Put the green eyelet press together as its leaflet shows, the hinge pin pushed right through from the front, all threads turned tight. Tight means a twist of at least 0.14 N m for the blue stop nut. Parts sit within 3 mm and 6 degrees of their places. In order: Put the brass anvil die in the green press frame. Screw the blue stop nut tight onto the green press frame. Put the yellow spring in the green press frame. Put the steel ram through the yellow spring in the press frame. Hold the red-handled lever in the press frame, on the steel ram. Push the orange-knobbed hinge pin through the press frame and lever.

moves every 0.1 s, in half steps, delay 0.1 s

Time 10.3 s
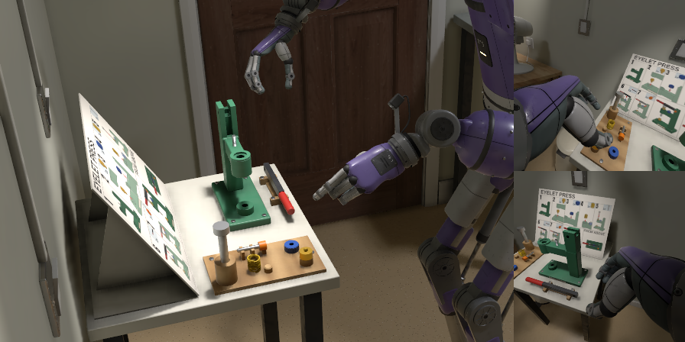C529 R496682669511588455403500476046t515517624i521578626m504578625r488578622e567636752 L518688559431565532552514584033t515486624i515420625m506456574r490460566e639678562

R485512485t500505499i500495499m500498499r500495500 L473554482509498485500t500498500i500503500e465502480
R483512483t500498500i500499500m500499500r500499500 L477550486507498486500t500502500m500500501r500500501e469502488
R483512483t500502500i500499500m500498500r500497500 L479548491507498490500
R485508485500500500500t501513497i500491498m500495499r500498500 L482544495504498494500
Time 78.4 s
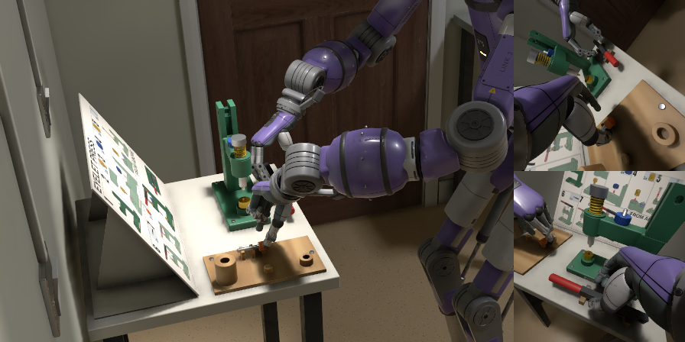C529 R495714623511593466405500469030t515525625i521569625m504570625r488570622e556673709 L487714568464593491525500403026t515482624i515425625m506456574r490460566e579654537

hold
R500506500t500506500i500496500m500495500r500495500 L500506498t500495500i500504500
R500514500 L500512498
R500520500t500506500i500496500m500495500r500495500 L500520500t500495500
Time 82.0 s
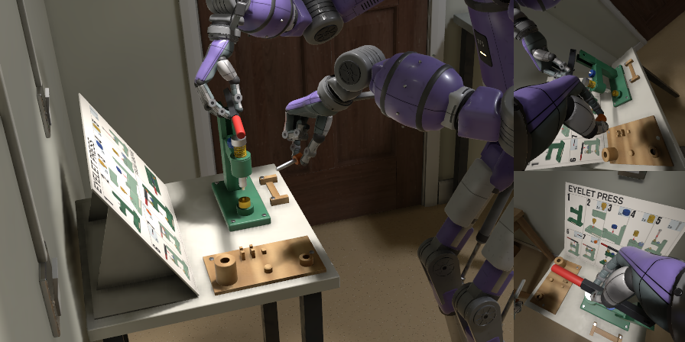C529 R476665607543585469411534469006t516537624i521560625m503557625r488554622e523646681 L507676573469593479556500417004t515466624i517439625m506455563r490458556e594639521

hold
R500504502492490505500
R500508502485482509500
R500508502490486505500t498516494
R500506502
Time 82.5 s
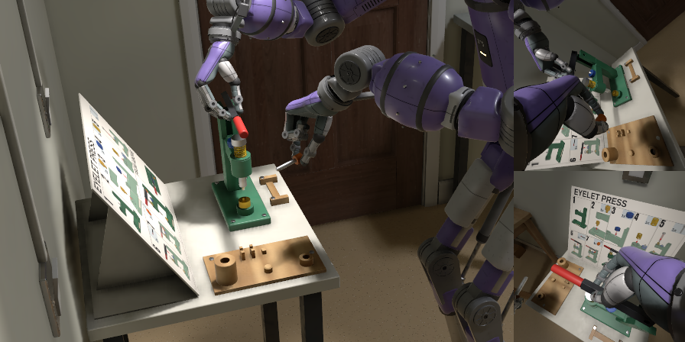C529 R476666607542585468412530464006t516537624i521560625m503557625r488554622e524648683 L507676573469593479556500417004t515466624i517439625m506455563r490458556e594639521

R500504500
R500502500
R498500500
R496500500 Lt504483495r500499500
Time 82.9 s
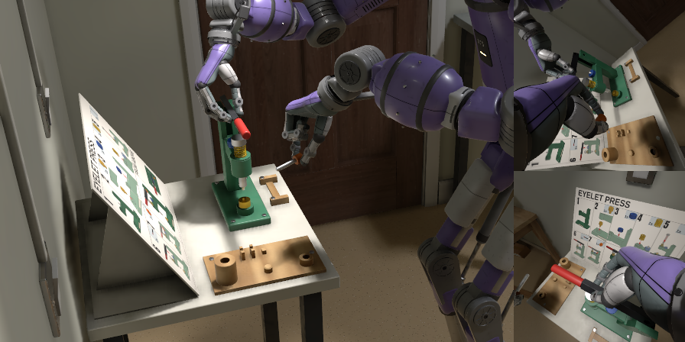C529 R476668607543584468413528459007t516537624i521560625m503557625r488554622e525649683 L507676573469593479556500417004t515466624i517439625m506455563r490458556e594639521

R496500500498500504500
R498498500497500510500
R502500502497500518500
R506502502494502524500
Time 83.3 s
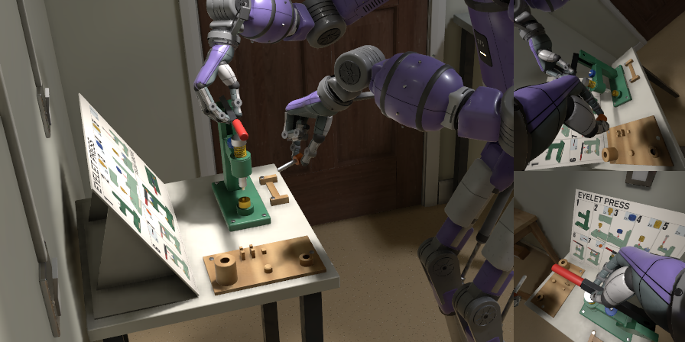C529 R475668607541585467413526459007t516537624i521560625m503557625r488554622e525650684 L507676573469593479556500417004t517466625i517439625m506455563r490457556e594639521

R508506503494502526500
R508508501494502528500e520524531
R508510501496500526500
R508512501499500520500
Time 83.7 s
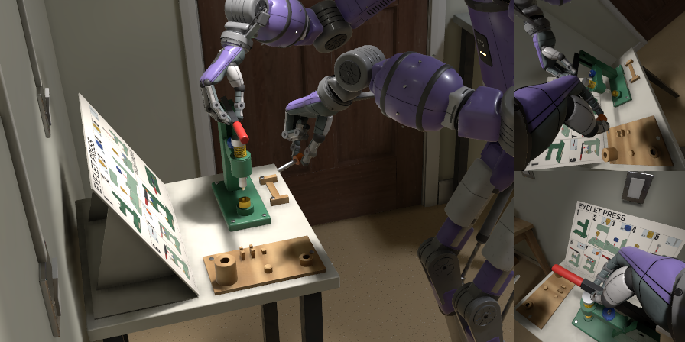C529 R476669607523590463409507460007t516536624i521560625m503557625r488554622e529655690 L507676573469593479556500417004t517466625i517439625m506455563r490457556e594639521

R506514500499500514500
R504516502501500510500t497516494m501494497
R502514502502500506500 Lt501483494
R502512502
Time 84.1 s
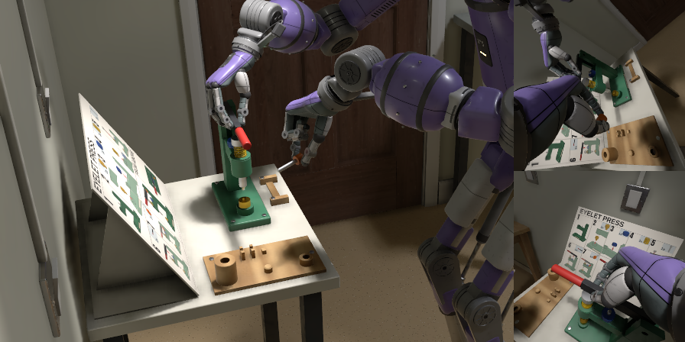C529 R477673607512592463409496460007t516536624i521559625m504557625r488554622e533659693 L507676573469593479556500417004t517466625i517439625m506455563r490457556e594639521

R500508502502500500500
R500506502
hold
hold
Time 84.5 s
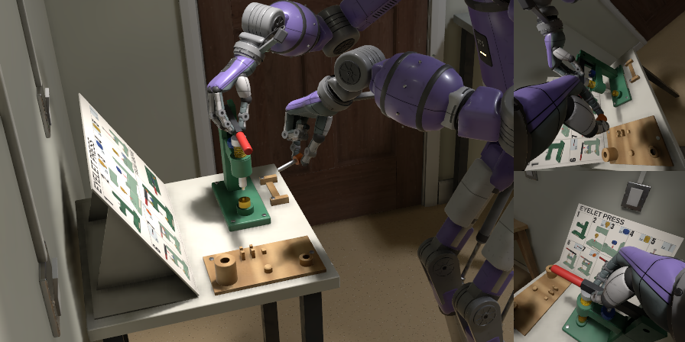C529 R477675608511593464409495460007t515536624i521559625m504557625r488554622e533660693 L507676573469593479556500417004t517466625i517439625m506455563r490457556e594639521

Rt498512496i500492497m500496498r500498499
Rt499504499i500497499m500499499r500499500
R500498500t500499500i500501500m500501500r500501500
Rt500499500i500502500m500502500r500502500
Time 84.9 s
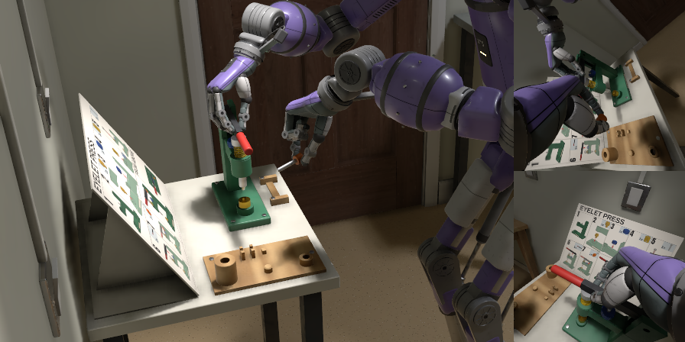C529 R477675608511593464409495459007t515535625i521559625m504557625r487554622e533660693 L507676573469593479556500417004t517466625i517439625m506455563r490457556e594639521

Rt500499499i500503500m500502500r500502500
Rt500499499i500503500m500503500r500503500 L500500502
R500492502t500494499i500505500m500506500r500507500 L499500516500502500500
R500484504t500489500i500510500m500511500r501509499 L496500536500506500500
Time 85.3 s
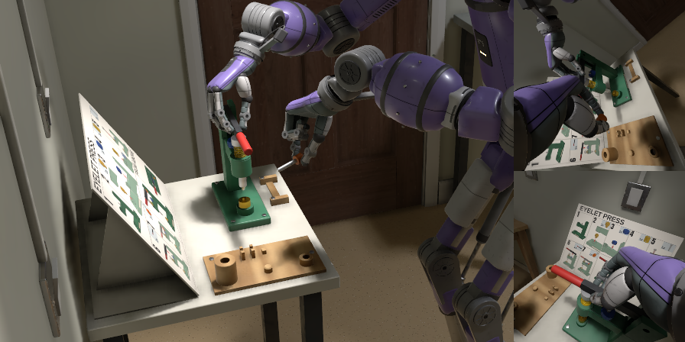C529 R477675608511593464409495459011t516534624i521562625m504559625r487556622e533659693 L507676573469593479556500417004t517466625i517439625m506455563r490457556e594639521

R497468516t500491500i500507500r500510500 L492498564500510502500
R494456534500502500500r500510500 L488498589500516504500
R494456560498504498500 L485498607498518504500
R496466582498506496500 L484498611498518504500
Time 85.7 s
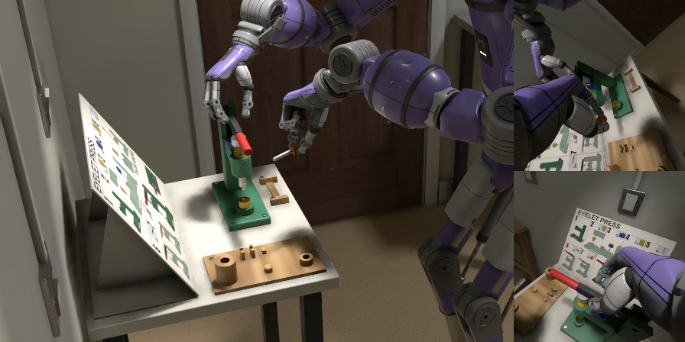C529 R476668611511593464408495460031t515524624i521570625m504570625r488567622e532657695 L506676586467592481550500413004t517466625i517439625m506455563r490457556e587643526

R501480600496510496500r500501500 L484498615500518504500e430518557
R505492607496514496500 L484498611500518504500
R506498611496514494500 L482498611500520504500
R505502609496512494500 L481500605500518502500
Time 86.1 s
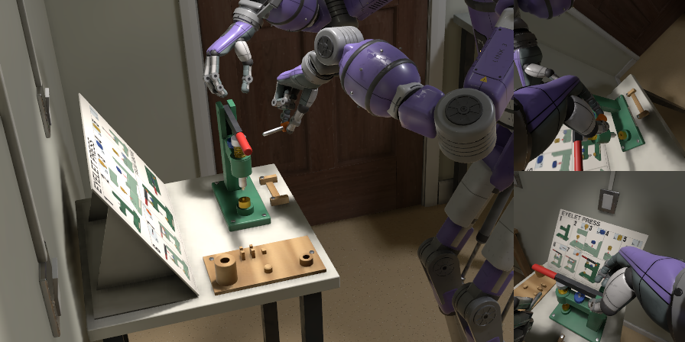C529 R476664631510591461406497467032t515523624i521570625m504570625r488571622e536656710 L502675610462591485538500408004t517466625i517439625m506455563r490457556e572648538

R499512606496510494500 L474498590500516502500
R495524602498508496500 L467500576500514504500
R487534595 L462498554500512504500
R482540583 L466500532
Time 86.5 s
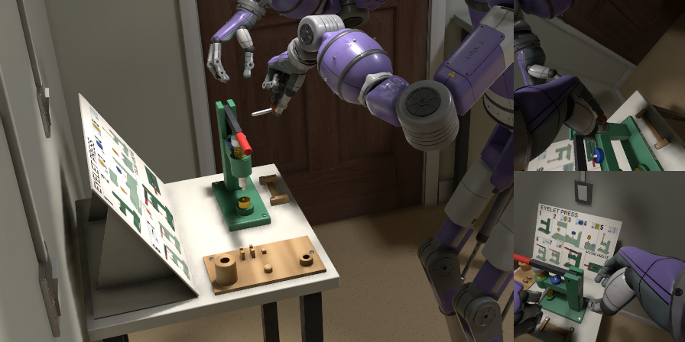C529 R476666654511590458403500475032t515523624i521570625m504570625r488571622e546655726 L496675630459590489526500404004t517466625i517439625m506455563r490457556e560649552

R484534559 L475498512
R489524539 L484500501502502500500
R497512518
R500504506 L498500498
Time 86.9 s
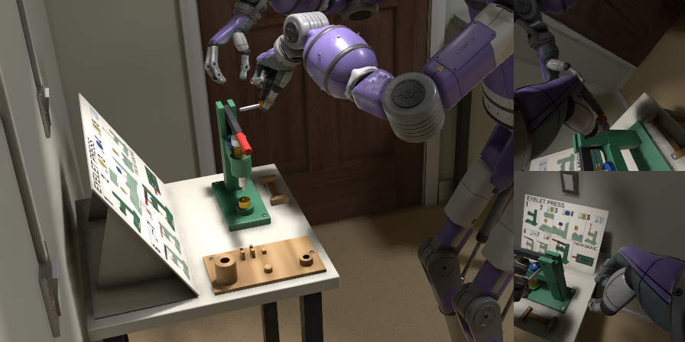C529 R473673667511590457403500475032t515523624i521570625m504570625r488571622e551653733 L490675635458590490523500403004t517466625i517439625m506455563r490457556e556648557

R500500500
hold
hold
L498500500500500502500
L496500498498502504500
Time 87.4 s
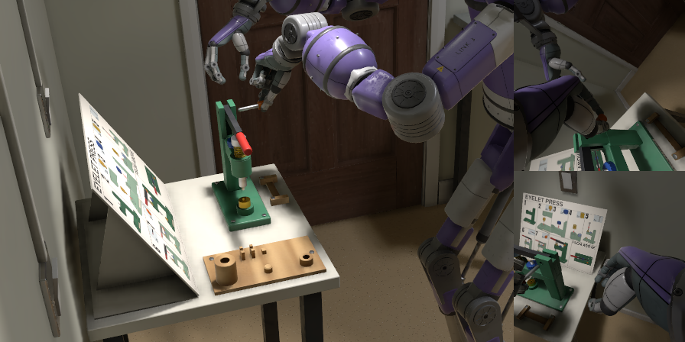C529 R473673668511590458403500475032t515523624i521570625m504570625r488571622e552653733 L490675634458590491523501403004t517466625i517439625m506455563r490457556e556648557

L492500497
L488500497500502502500
L486500497
L486500495
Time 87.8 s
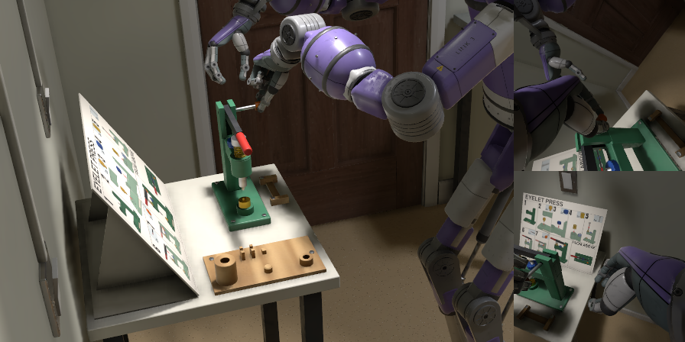C529 R473673668511590458403500475032t515523624i521570625m504570625r488571622e552653733 L488675634456589491522501402004t517466625i517439625m506455563r490457556e556647557

L488500497
L490500497
L492500497
hold
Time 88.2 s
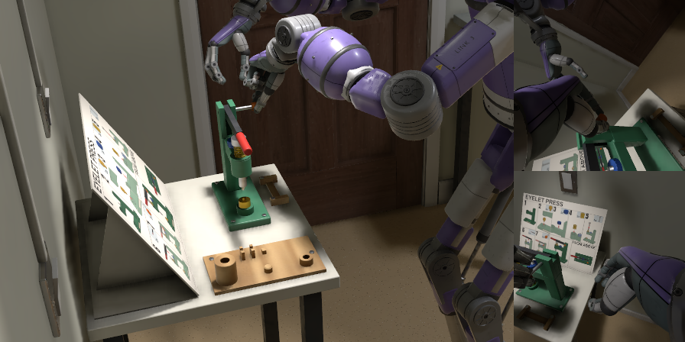C529 R473673668511590458403500475032t515523624i521570625m504570625r488571622e552653733 L486675633456589491521501402004t517466625i517439625m506455563r490457556e555647558

hold
hold
L494500498t500482493i502519493
L490500497t500481493
L482498495
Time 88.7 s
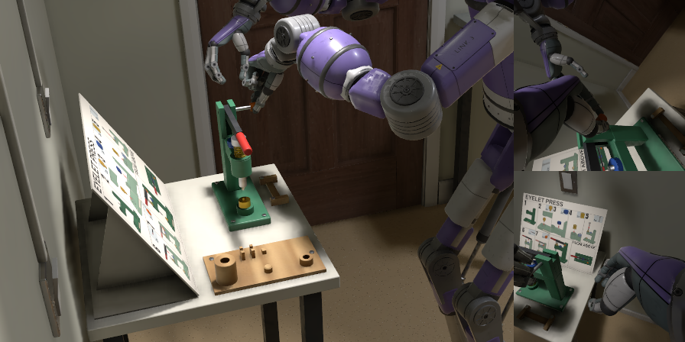C529 R473673668511590458403500475032t515523624i521570625m504570625r488571622e552653733 L486675633456589491521501402004t517466624i516439625m506455563r490457556e555647558

L478500494t501481493i503520492
L476500494
L476500492
L476500492
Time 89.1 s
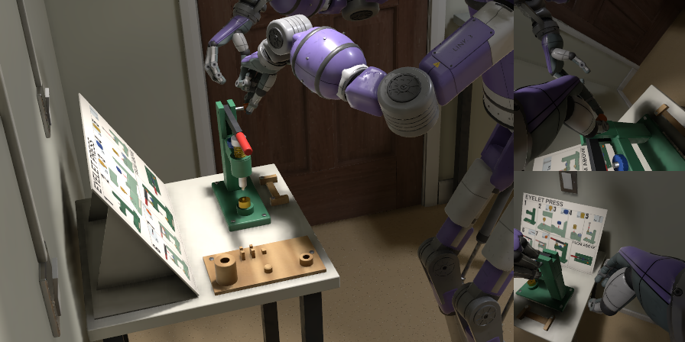C529 R473673668511590458403500475032t515523624i521570625m504570625r488571622e552653733 L482675632456589491521501402004t517466624i517439625m506455563r490457556e554646559

L478500494
L480500495
L484500495
L488500497
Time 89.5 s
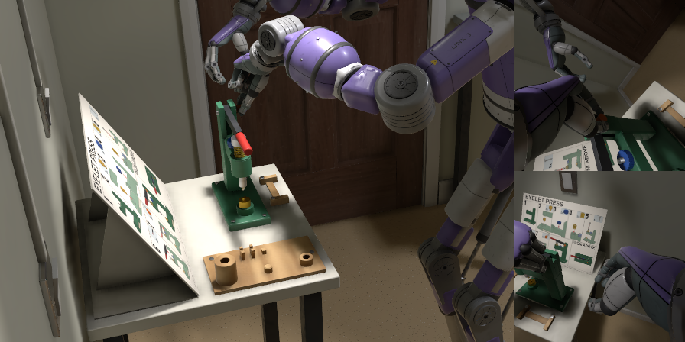C529 R473673668511590458403500475032t515523624i521570625m504570625r488571622e552653733 L478675631456589491522501402004t517466624i517439625m506455563r490457556e553645560

L490500497
hold
hold
hold
L498500500t500490497i501510497
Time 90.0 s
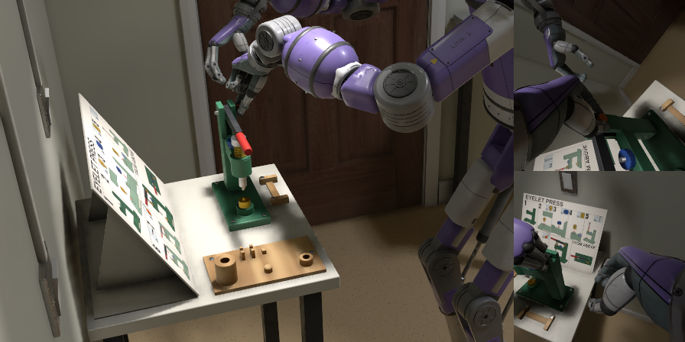C529 R473673668511590458403500475032t515523624i521570625m504570625r488571622e552653733 L477675631456589491521501402004t517466625i517439625m506455563r490457556e552644560

L502500500t499500500i500500501
L502500500t500501500i500499500
Lt500501500i500499500
Lt500502500i500499499
L502500500t500503500i500498500
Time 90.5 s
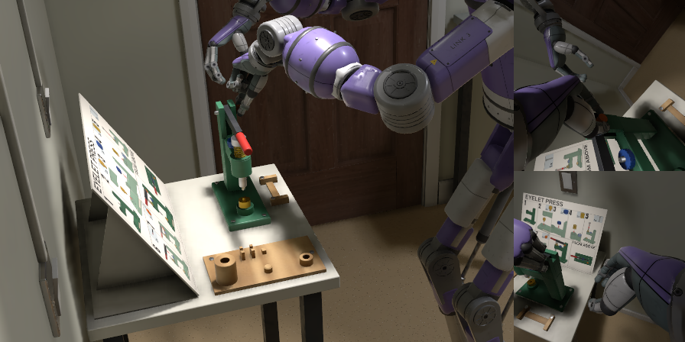C529 R473673668511590458403500475032t515523624i521570625m504570625r488571622e552653733 L478675631456589491522501402007t517468625i517437626m506455563r490457556e553645560

L508500501t499510500i499491500m500501504r500502504
L518496503i499491500m500500506r500503506
L538490503t499507500i499494500m500500506r500503507
L558482500i499499500m500500506r500501506
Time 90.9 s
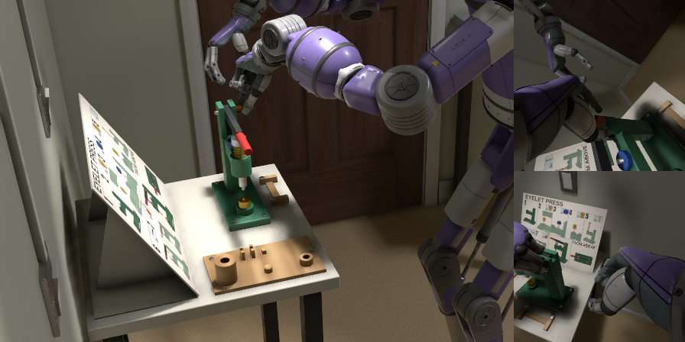C529 R473673668511590458403500475032t515523624i521570625m504570625r488571622e552653733 L481674632456589491522501402020t516477625i516429626m506456567r490459560e553645559

L573474491t499501500m500501505r500500504
L579468483m500500502
L576466477m500500502r500500501
L564468474m500500502r500500501
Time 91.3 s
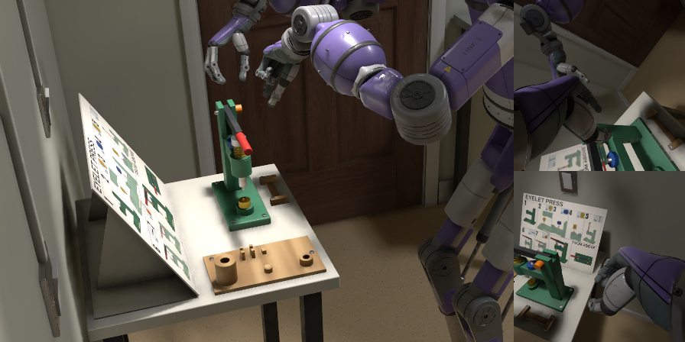C529 R473673668511590458403500475032t515523624i521570625m504570625r488571622e552653733 L496669629455589491522501402021t515478625i515428626m506456572r490460565e558646552

L548476477m500500502
L529486484m500500501
L515494491
L504498498
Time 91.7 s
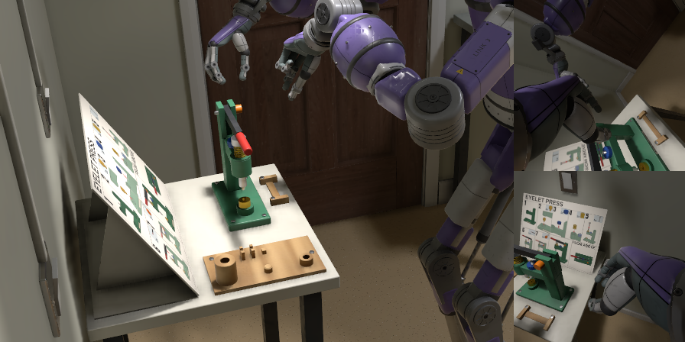C529 R473673668511590458403500475032t515523624i521570625m504570625r488571622e552653733 L505664625455589491522501402021t515478625i515428626m506456574r490460566e563645545

hold
hold
hold
hold
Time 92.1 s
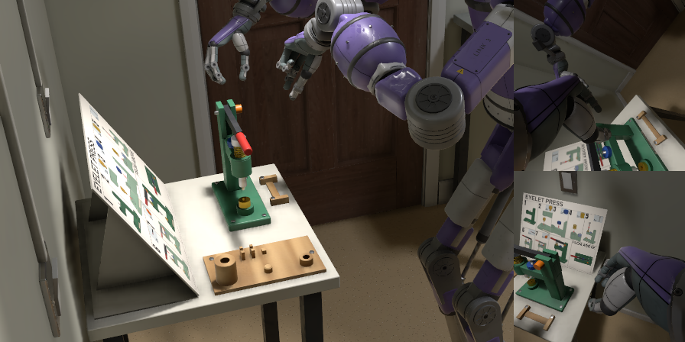C529 R473673668511590458403500475032t515523624i521570625m504570625r488571622e552653733 L505664625456589491522501402021t515478625i515428626m506456574r490460566e563645545

hold
hold
hold
hold
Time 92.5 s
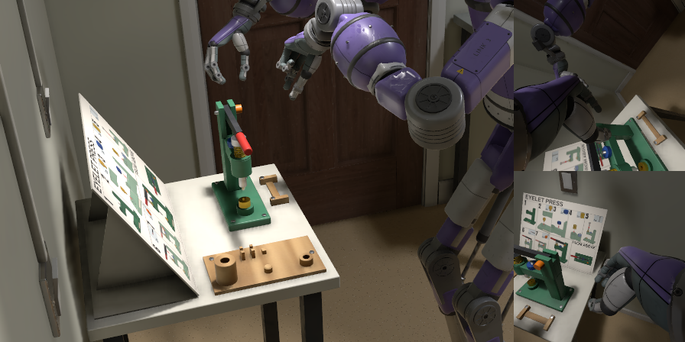C529 R473673668511590458403500475032t515523624i521570625m504570625r488571622e552653733 L505664625456589491522501402021t515478625i515428626m506456574r490460566e563645545

done
